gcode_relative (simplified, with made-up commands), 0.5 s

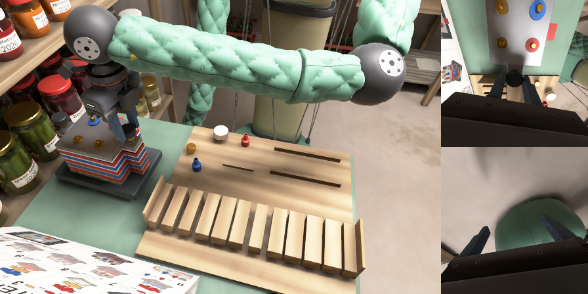R 267 -297 198, -36 34 -87, -87 -46 18, 110. L 777 -194 1008, 0 0 -100, -100 9 1, 35. Base. Camera 1115 158 1441, -62 -25 -74, -37 93 -1

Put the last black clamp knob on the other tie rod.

T2 G91 G1 X-0.2 Y0.0 Z-6.5 A0.0 B0.0 C0.0 S28.6
